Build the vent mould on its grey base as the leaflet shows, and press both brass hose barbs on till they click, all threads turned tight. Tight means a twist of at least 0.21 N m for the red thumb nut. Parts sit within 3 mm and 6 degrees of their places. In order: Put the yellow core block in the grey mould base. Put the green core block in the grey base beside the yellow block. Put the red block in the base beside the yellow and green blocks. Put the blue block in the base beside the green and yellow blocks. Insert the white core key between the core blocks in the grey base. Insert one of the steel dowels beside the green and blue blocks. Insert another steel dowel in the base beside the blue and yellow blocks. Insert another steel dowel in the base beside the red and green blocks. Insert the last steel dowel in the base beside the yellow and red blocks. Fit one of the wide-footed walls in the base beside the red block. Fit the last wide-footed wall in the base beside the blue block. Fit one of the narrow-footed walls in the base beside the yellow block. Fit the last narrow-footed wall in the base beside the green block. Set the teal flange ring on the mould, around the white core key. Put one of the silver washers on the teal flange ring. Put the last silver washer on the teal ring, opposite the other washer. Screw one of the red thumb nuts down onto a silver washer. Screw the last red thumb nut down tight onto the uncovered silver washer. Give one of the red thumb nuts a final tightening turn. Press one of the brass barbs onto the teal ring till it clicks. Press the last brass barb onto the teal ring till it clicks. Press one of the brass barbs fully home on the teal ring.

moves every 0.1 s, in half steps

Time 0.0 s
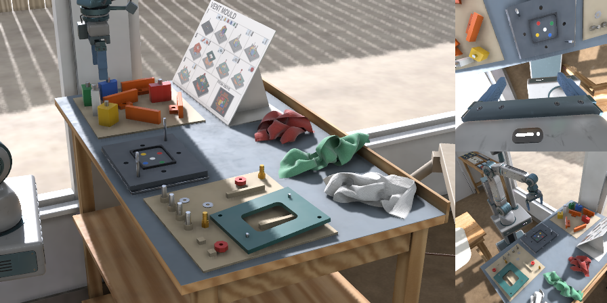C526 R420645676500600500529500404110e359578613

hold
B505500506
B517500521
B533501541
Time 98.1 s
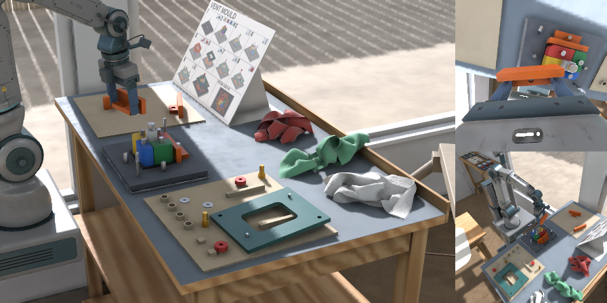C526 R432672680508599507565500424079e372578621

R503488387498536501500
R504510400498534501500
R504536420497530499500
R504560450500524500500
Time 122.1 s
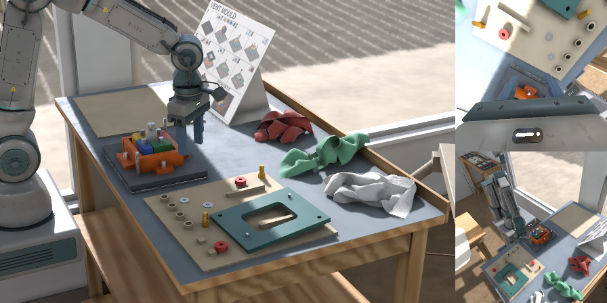C526 R478678634501600502454503411058e397580626

R555512456500458496500
R555510456498458496500
R555510456498458496500
R553510457498458496500
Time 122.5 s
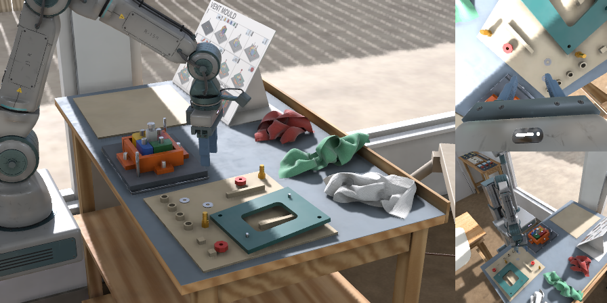C526 R489681625503600503482503402058e407583626

R553510457498458496500
R553512457498458496500
R553512457499460498500
R553512457499460498500
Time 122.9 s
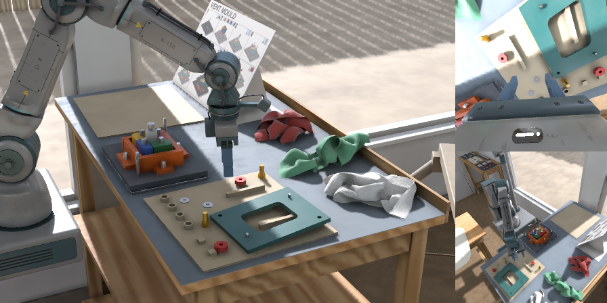C526 R500683616504600503510503401058e417586624

R555510456498458496500
R553512457500458496500
R548516459500460496500
R540528467498464496500
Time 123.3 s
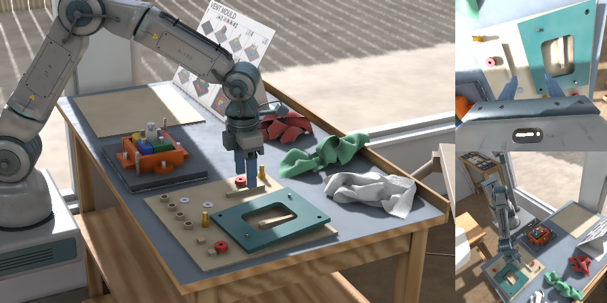C526 R510686608505600504538502407058e426591620

R530534478498470496500
R515534489499478498500
R505524496499488498500
R500512500
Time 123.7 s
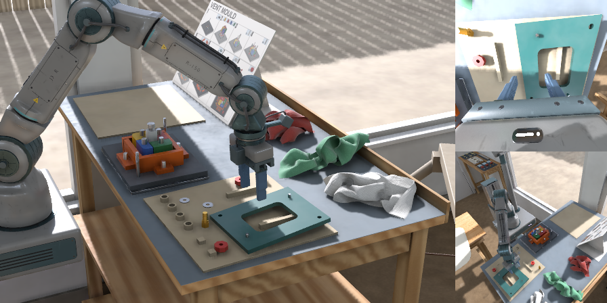C526 R513692606506600504550501413058e431595617

hold
hold
R503520503
R504540505
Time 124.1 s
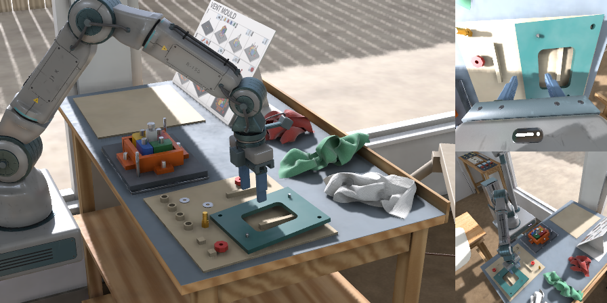C526 R513694606506600504550500413058e431595617

R504548505
R502536504
R501518502
hold
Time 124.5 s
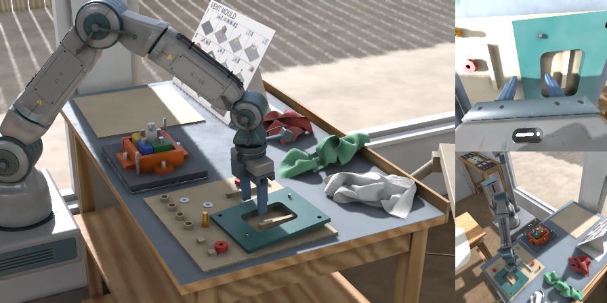C526 R514700607506600504550501413058e435597617

hold
R500500500500500500460
R500500500500500500460
R500500500500500500460
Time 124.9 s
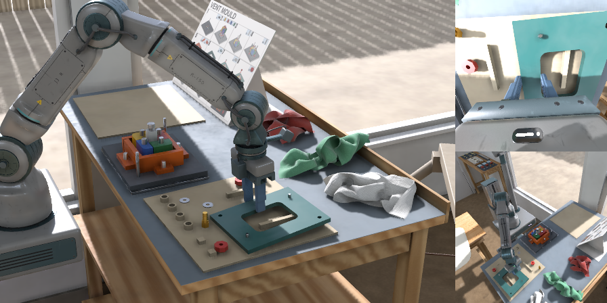C526 R514700607506600504550501413040e435597617

R500500500500500500490
R500500500500500500490
R500500500500500500490
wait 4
R497478499500496500500
R494456501499490498500
R482430508498478496500
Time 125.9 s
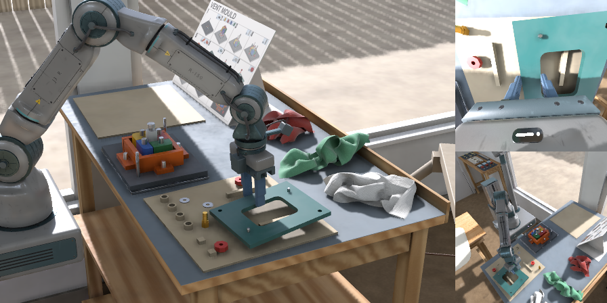C526 R513695607506600505553501416040e433596617

R462424519497468499500
R444434536496462500500
R431452546496460500500
R422466556497460499500
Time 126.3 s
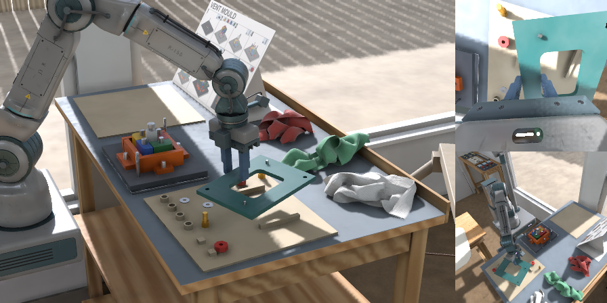C526 R501684614505600505574499433040e421588618

R420472557497460499500
R419476560497460499500
R421476559496460500500
R420474557496460500500
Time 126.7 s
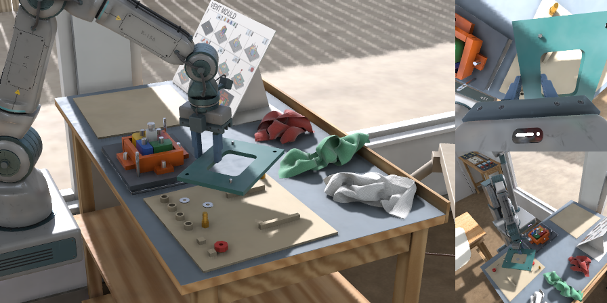C526 R485679626504600504590498456040e406582621

R420474557496460500500
R418476558498460501500
R420476557498460501500
R420476557498462501500
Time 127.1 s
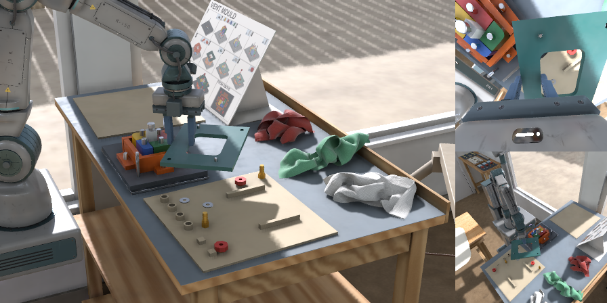C526 R469675638502600503598498483040e391579622

R420474557497460499500
R420474557497460499500
R420474557496460500500
R420476557496460502500
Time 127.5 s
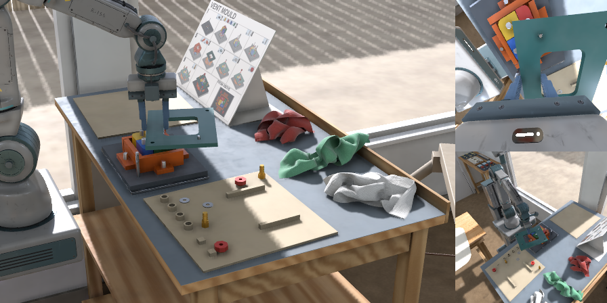C526 R453670649501600501599499510040e377578622

R420476557498460501500
R422482556498462501500
R428494554498464501500
R449524538498472501500
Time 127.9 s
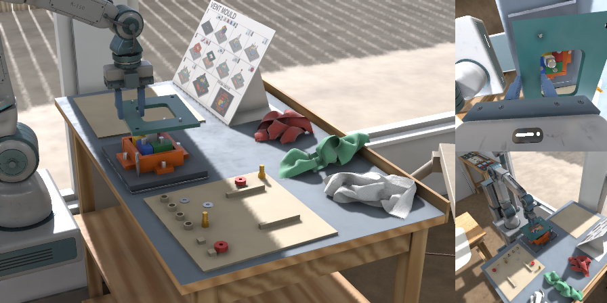C526 R438668660500600499593500536040e367578620

R474550520500480500500
R492558506
R500546500500498500500
R500524500
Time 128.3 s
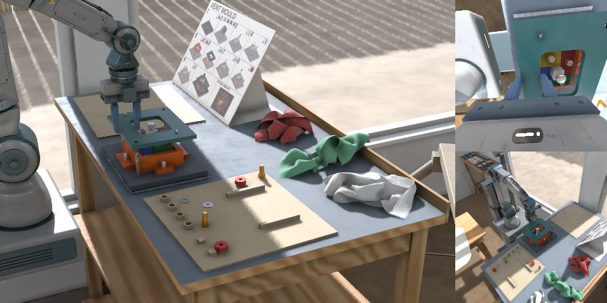C526 R436679661499600499591502542040e370578621

hold
hold
hold
hold
R501508502501500497500
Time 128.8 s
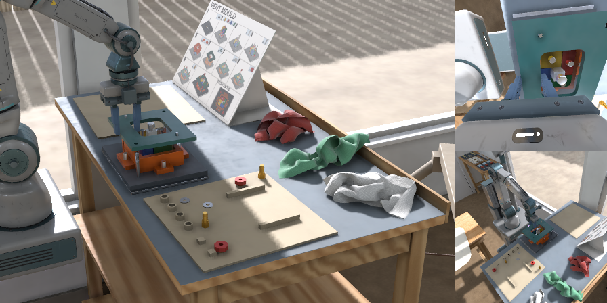C526 R436679662499600499591501542040e371578622

R502518504
R501522502501500497500
R501518502
R500518500
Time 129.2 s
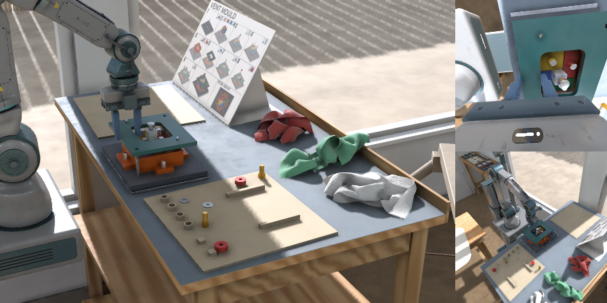C526 R436683662500600499591501542040e373578622

R500520500500500500500
R500512500497500508500
R501500502493500514500
R503494501494500511500
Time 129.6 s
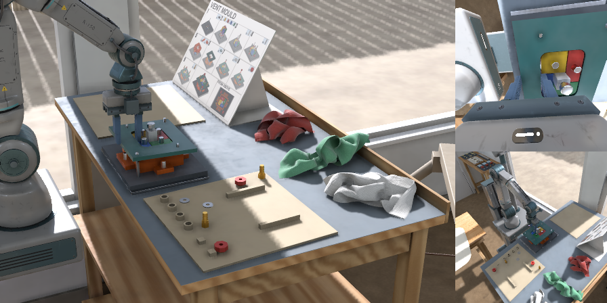C526 R436686662494600497591507541040e378578624

R500496500
R499498498502500499500
R500498500
hold
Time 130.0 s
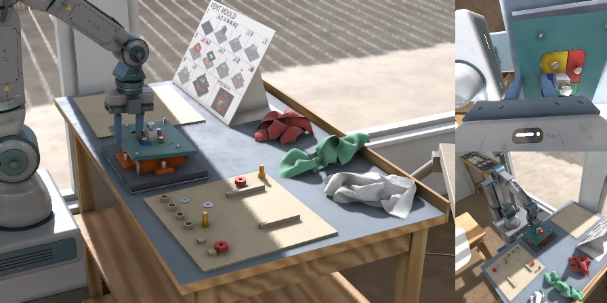C526 R436686662492600496591509541040e380578624

R500498500500500500510
R500500500500500500509
hold
hold
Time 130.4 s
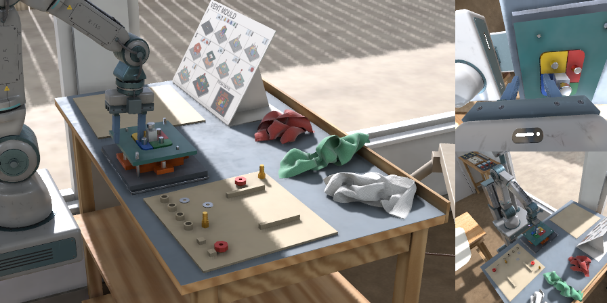C526 R436686662492600496591509541050e380578625

R500486500
R503462501
R511436495499504498483
R522418486499512498500
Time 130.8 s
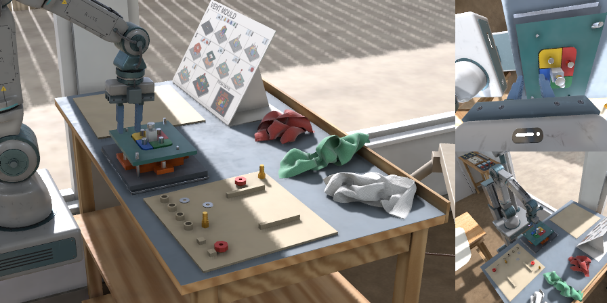C526 R438677662492600496591509540032e376578623

R540432463501520497500
R557474436501524497500
R569516415500526496500
R574538410500526496500
